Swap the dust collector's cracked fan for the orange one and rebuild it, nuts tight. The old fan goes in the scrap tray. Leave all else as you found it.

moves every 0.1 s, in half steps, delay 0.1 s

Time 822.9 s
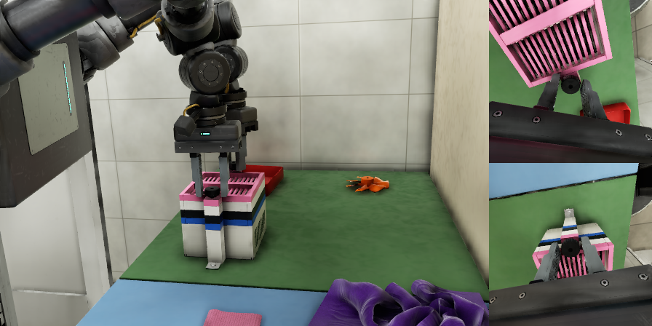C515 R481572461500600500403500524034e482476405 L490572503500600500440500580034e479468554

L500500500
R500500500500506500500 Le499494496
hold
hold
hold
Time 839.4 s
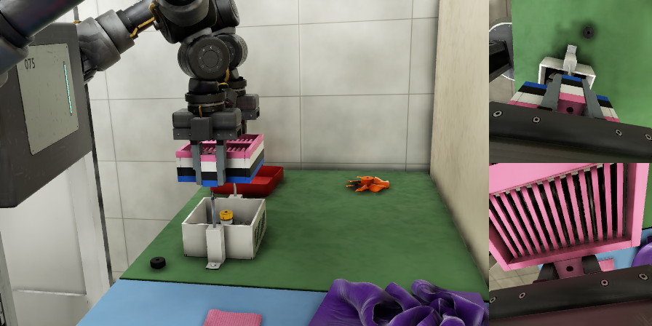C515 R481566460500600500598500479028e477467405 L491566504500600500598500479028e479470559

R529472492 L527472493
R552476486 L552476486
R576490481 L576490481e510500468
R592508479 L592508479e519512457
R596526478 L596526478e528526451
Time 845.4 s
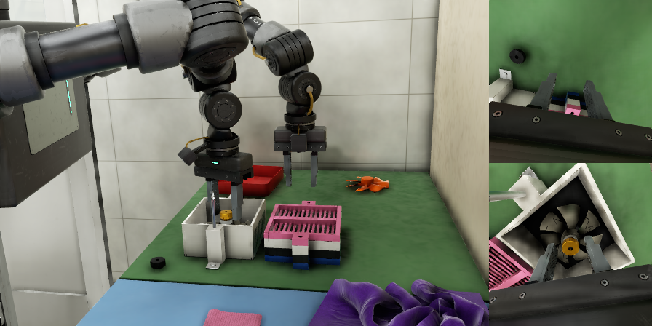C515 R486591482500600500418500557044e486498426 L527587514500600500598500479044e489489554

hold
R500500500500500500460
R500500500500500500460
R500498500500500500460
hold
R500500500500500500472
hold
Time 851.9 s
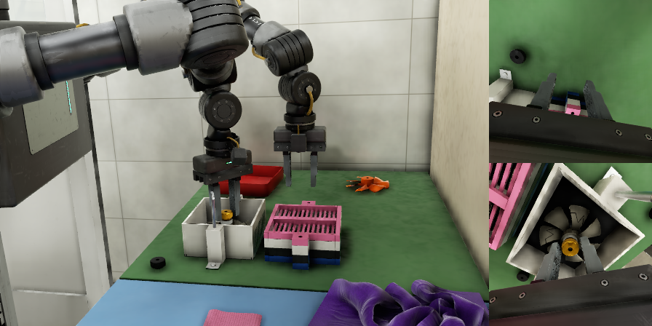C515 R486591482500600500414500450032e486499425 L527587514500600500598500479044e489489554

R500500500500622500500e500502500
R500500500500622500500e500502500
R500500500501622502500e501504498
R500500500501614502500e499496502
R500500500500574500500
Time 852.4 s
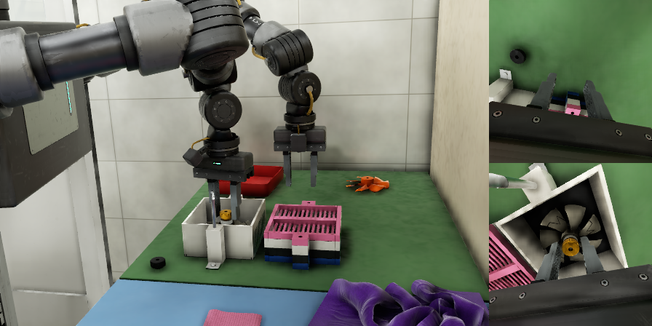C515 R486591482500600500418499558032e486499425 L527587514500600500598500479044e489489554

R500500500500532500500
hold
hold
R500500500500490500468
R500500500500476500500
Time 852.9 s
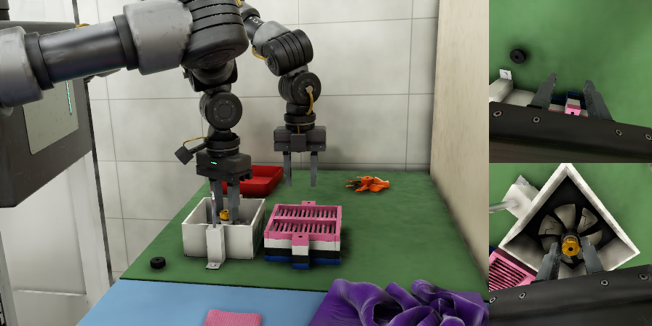C515 R486591482500600500426499567032e486498425 L527587514500600500598500479044e489489554

R500500500499440498500
R500498500499406498500e492472508
R499498498500384500500
R499498498500380500500
R499498498500378500500e489470513
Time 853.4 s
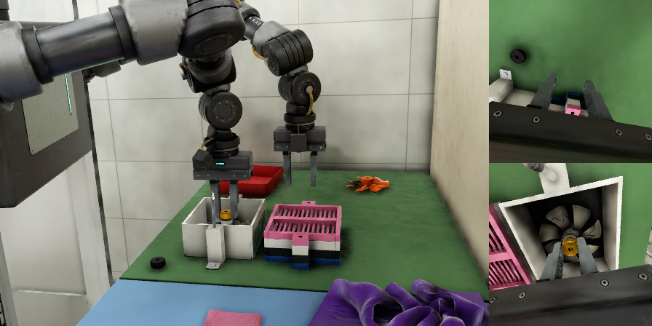C515 R486591482500600500400500507022e485494427 L527587514500600500598500479044e489489554

R499498498500378500500
R499498498500380500500e486466516
R499498498499380498500
R500498500499378498500e492484508
R500498500500378500500
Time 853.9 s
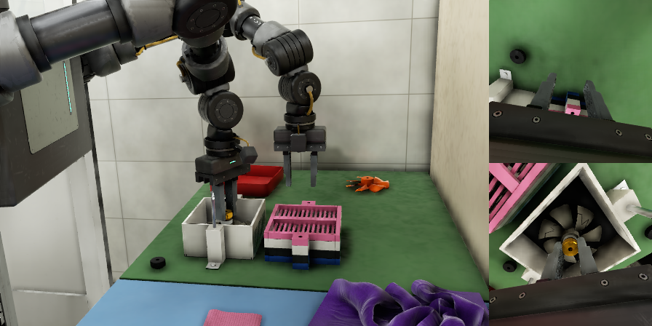C515 R486591482500600500445500417022e482487430 L527587514500600500598500479044e489489554

R500498500500380500500e500500500
R500498500500378500500
R500498500500378500500e501500498
R500498500500378500500e501502498
R500498500500380500500e503504495
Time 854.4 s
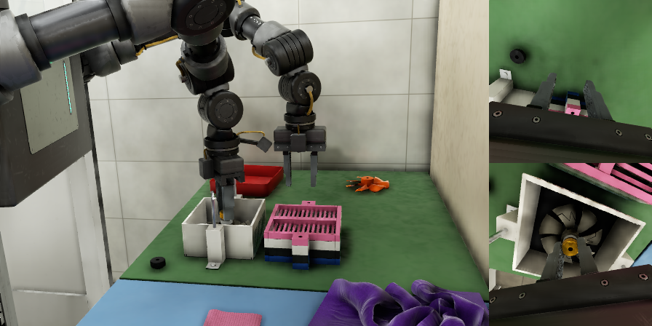C515 R486591482500600500545500411022e481486431 L527587514500600500598500479044e489489554

R500498500500378500500
R500498500500378500500e499496498
R500498500500378500500e503504495
R500498500500378500500
R500498500500378500500e499498498
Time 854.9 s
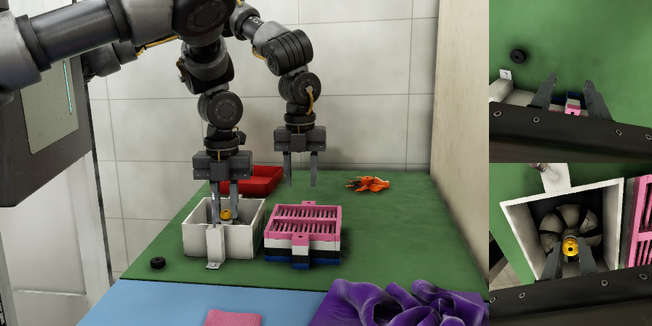C515 R486591482500600500600500506022e481486431 L527587514500600500598500479044e489489554

R500498500500380500500
R500498500500380500500e503504495
R500498500500378500500
R500498500500378500500
R500498500500378500500
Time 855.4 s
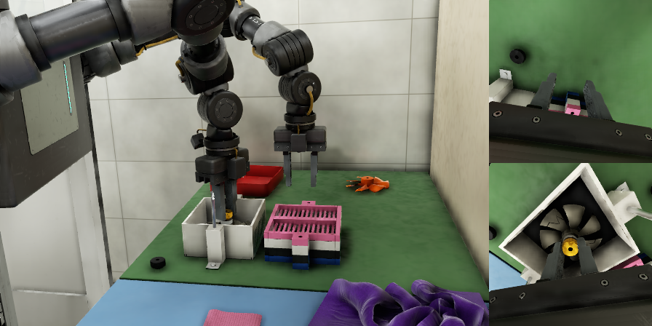C515 R486591482500600500553500585022e481486431 L527587514500600500598500479044e489489554

R500498500500386500500
R500498500500426500500
R500498500500468500500
hold
hold
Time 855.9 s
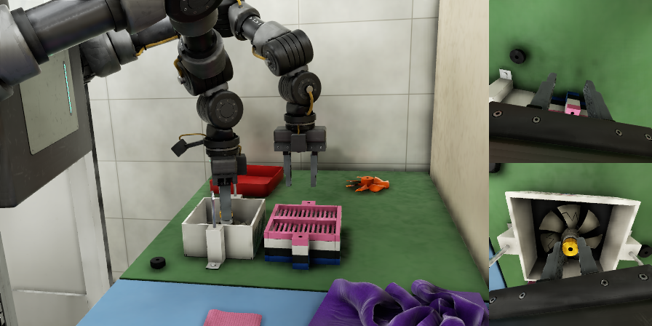C515 R486591482500600500491500600022e478481434 L527587514500600500598500479044e489489554

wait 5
R500496500500508500510
R500496500500522500500
R500496500500560500500
R499500498500596500500
R499502498500616500500
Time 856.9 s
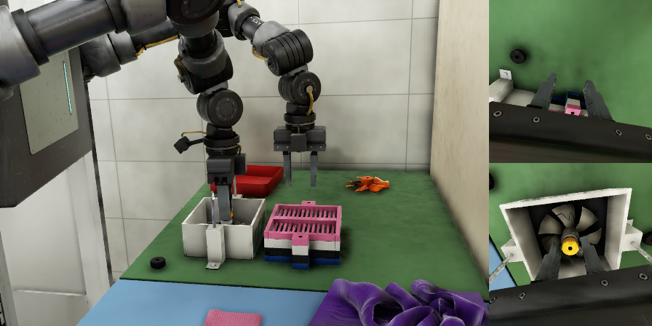C515 R486590482500600500528500596032e480483432 L527587514500600500598500479044e489489554

R500502500501622502500
R500500500500620500500
R500500500500620500500
R498500501500620500500
R500500500500622500500
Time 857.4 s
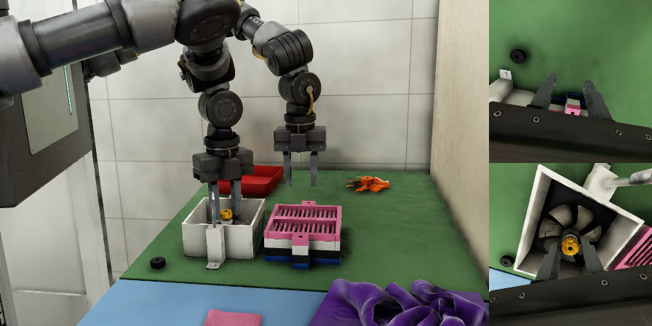C515 R486591482500600500597500523032e484491428 L527587514500600500598500479044e489489554

R500500500500622500500
R500500500500622500500
R500500500500622500500e507524494
R500500500500622500500
R500500500500622500500e501504498
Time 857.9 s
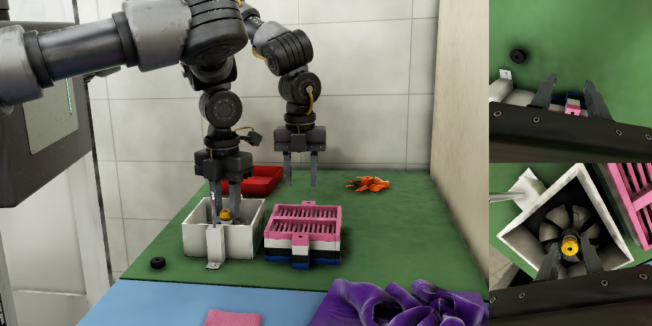C515 R486591482500600500575500434032e486497426 L527587514500600500598500479044e489489554

R500500500500622500500
R500500500500620500500e497492505
R500500500500620500500
R500500500500622500500e497492505
R500500500500622500500
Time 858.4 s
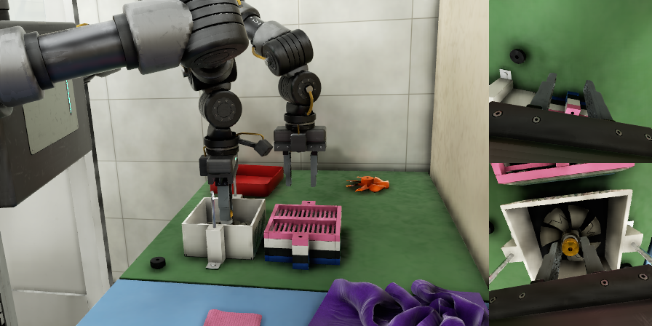C515 R486591482500600500480500402032e486498425 L527587514500600500598500479044e489489554

R500500500500620500500e499496502
R500500500501622502500e500498500
R499500498501622502500e499496502
R499498498500622500500e500500500
R500498500500622500500e500502500
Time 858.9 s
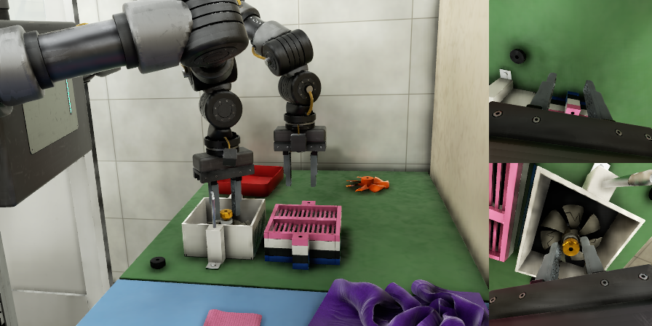C515 R486591482500600500402500479032e486498425 L527587514500600500598500479044e489489554

R500500500500622500500e499498502
R500500500500620500500
R500500500500612500500
R500500500501576502500e503514497
hold
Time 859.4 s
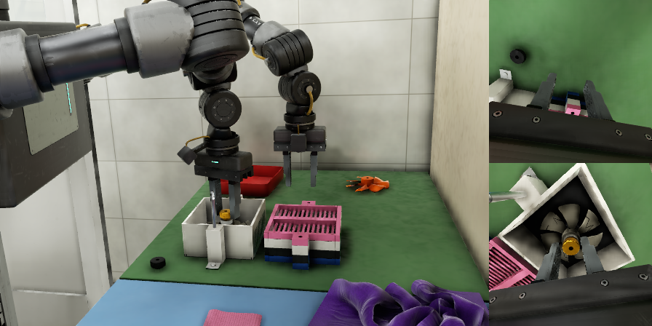C515 R486591482500600500423500563032e486500425 L527587514500600500598500479044e489489554

R500500500500506500500
R498500501
hold
hold
R500500500500492500468 L500500500
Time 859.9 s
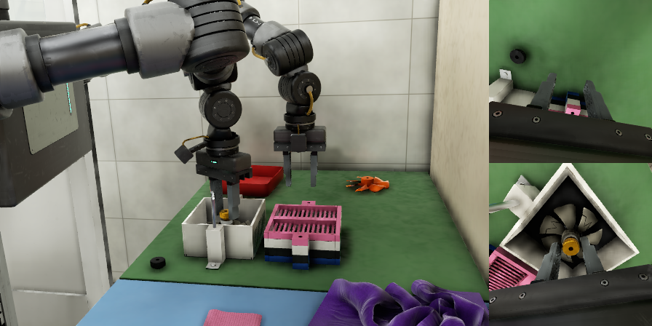C515 R486591482500600500427500568032e486500425 L527587514500600500598500479044e489489554

R500500500500478500500
R498500501500442500500
R500500500500404500500
R500500500500384500500e492470508
R500500500500378500500
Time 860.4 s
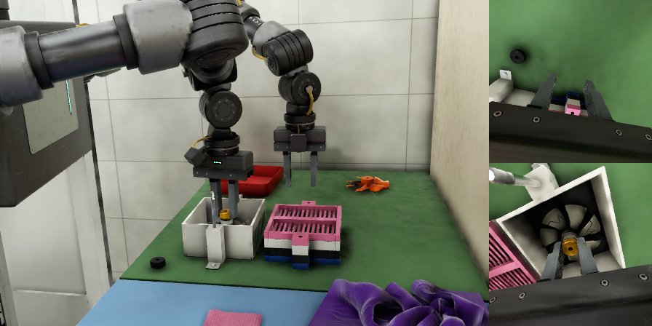C515 R486591482500600500401500517022e485497426 L527587514500600500598500479044e489489554

R500500500500378500500
R500500500499378498500
R500500500499380498500e487468514
R500500500500380500500
R500500500500378500500
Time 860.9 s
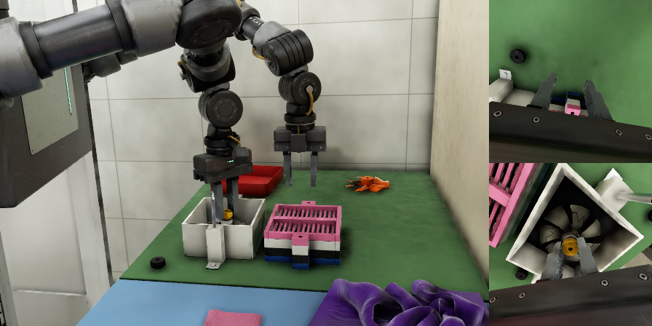C515 R486591482500600500436500423022e483489429 L527587514500600500598500479044e489490554

R500500500500378500500
R500500500500378500500e493484506
R500500500500380500500
R500500500500380500500e500498500
R500500500500378500500e501500498
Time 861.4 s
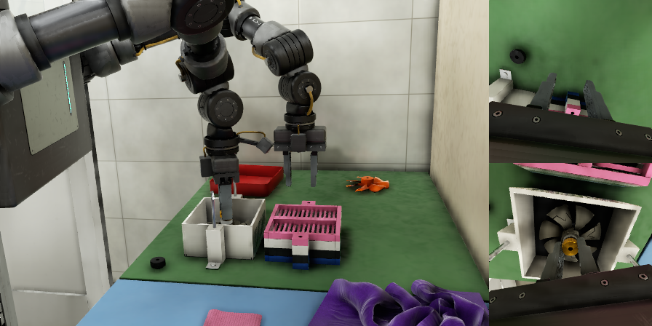C515 R486591482500600500535500406022e481485431 L527587514500600500598500479044e489489554

R499500498500378500500e503502495
R499500498500378500500e499498498
R499500498500378500500e501502498
R500500500500380500500e501502498
R500500500500378500500e499496498
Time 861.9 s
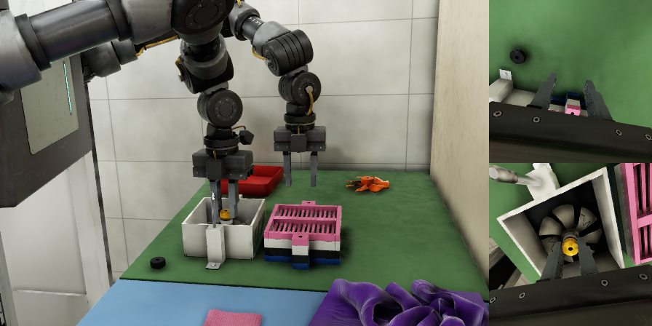C515 R486591482500600500597500474022e481486431 L527587514500600500598500479044e489489554

R500500500500378500500e499498498
R499500498500378500500e499498498
R499500498500380500500e503504495
R499500498500378500500
R500500500500378500500
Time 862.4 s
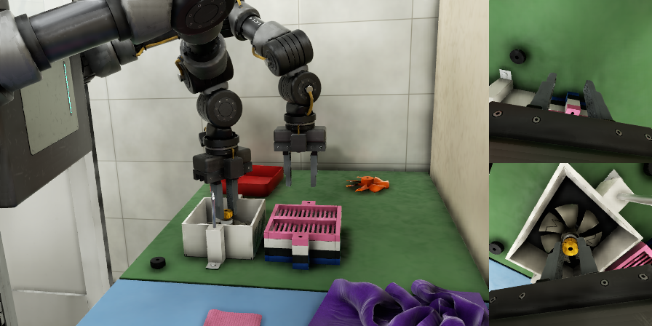C515 R486591482500600500562500578022e481485431 L527587514500600500598500479044e489489554

R500500500500378500500
R500500500500386500500
R500500500500424500500
hold
hold
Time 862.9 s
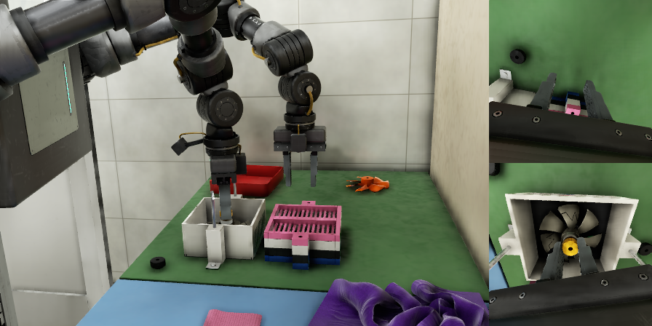C515 R486590482500600500492500600022e478481433 L527587514500600500598500479044e489489554

R500500500500500500500
hold
R500500500500504500510
R500500500500512500500
R500500500500538500500
R500500500500578500500
R500500500500608500500
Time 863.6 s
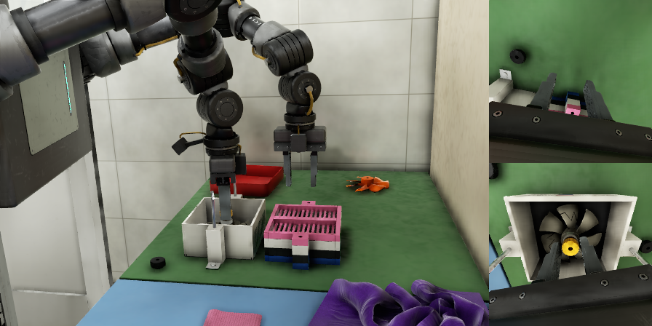C515 R486590482500600500503500600032e479482433 L527587514500600500598500479044e489489554

R501500498500620500500
R499500498500622500500
R500500500500622500500
R500500500500620500500
R500500500500620500500
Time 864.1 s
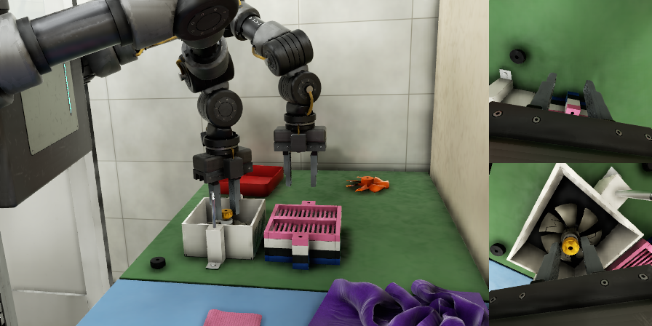C515 R486590482500600500586500551032e482489429 L527587514500600500598500479044e489489554

R500500500500622500500
R500500500500622500500
R500500500500622500500
R498500501500620500500
R500500500500620500500e503512497
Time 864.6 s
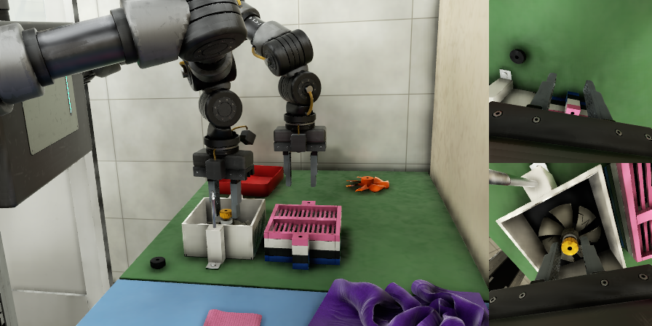C515 R486590482500600500587500451032e485497426 L527587514500600500598500479044e489489554

R500502500500620500500e500498500
R500500500500620500500e497492505
R500500500500620500500e499496502
R500500500500622500500
R500500500500622500500e500500500
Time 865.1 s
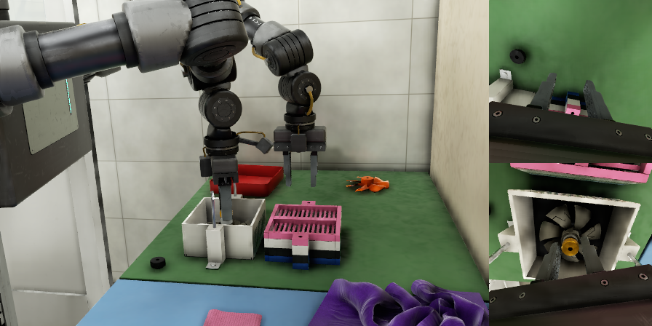C515 R486591482500600500501500400032e486498426 L527587514500600500598500479044e489489554

R500500500500622500500
R500500500500620500500e499496502
R500500500500620500500e500500500
R500500500500620500500e499494502
R500500500500622500500e500500500
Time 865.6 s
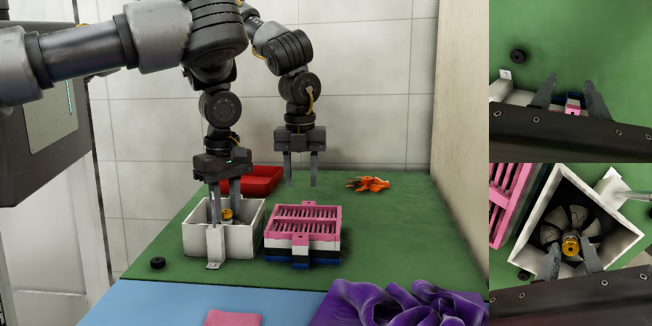C515 R486591482500600500414500449032e486498425 L527587514500600500598500479044e489489554

R500500500500622500500e499496502
R500500500500620500500e500500500
R500500500500622500500
R499500498501598502500
R499500498501552502500
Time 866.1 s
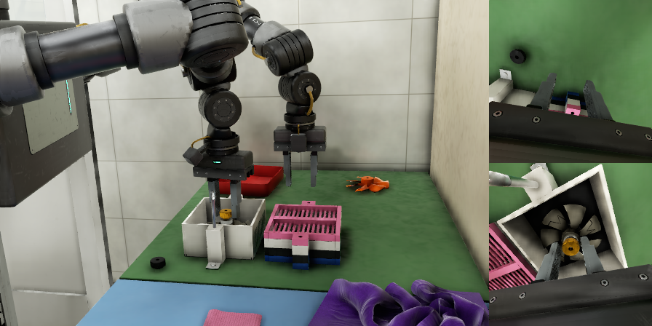C515 R486591482500600500419500558032e486500425 L527587514500600500598500479044e489489554

hold
hold
hold
hold
hold
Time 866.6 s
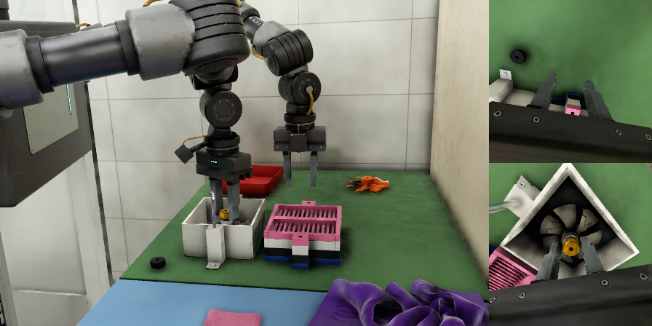C515 R486591482500600500427500568032e486501425 L527587514500600500598500479044e489489554

R500502500
hold
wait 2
R500500500500494500468
R500500500499478498500e498488501
R500500500499440498500
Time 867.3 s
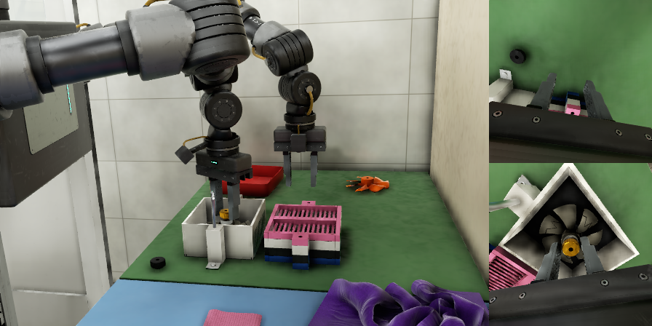C515 R486591482500600500425500566032e486501425 L527587514500600500598500479044e489489554

R498498501500402500500
R500498500500382500500e492470508
R500498500500376500500
R500498500500374500500
R500498500500374500500e489468511
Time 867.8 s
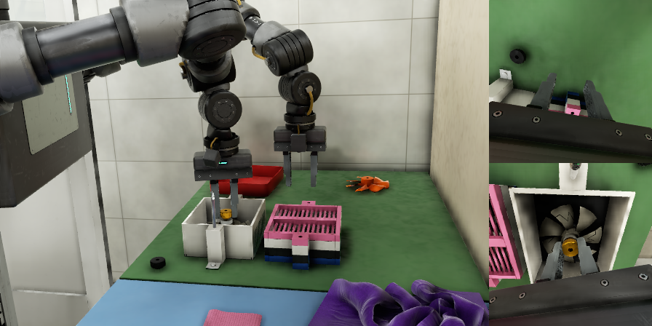C515 R486591482500600500401500484022e485495427 L527587514500600500598500479044e489489554

R500498500500376500500
R500498500500376500500
R500498500500376500500e486468516
R500498500500376500500
R499498498500376500500e494488508
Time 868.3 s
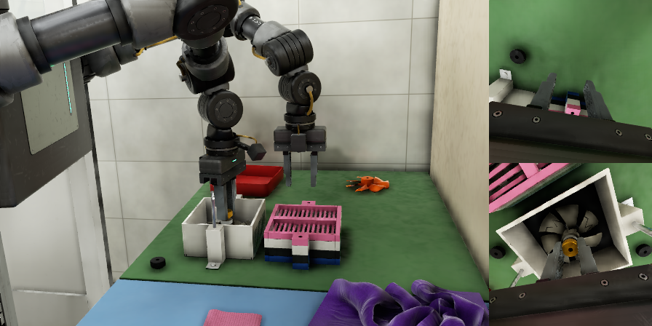C515 R486591482500600500478500403022e481486430 L527587514500600500598500479044e489489554

R499498498500374500500e501502498
R499498498500376500500e500500500
R499498498499374498500e498496501
R499498498499374498500e498496501
R499498498500376500500e501502498
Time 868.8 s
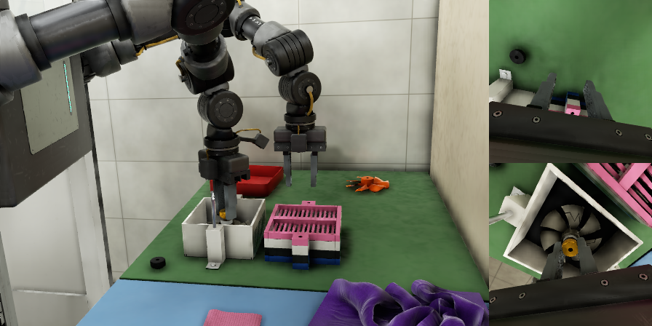C515 R486591482500600500569500427022e481486430 L527587514500600500598500479044e489489554

R499498498500376500500
R499498498500376500500e500500500
R499498498499376498500e500500500
R499498498500376500500e501502498
R499498498500376500500e500500500
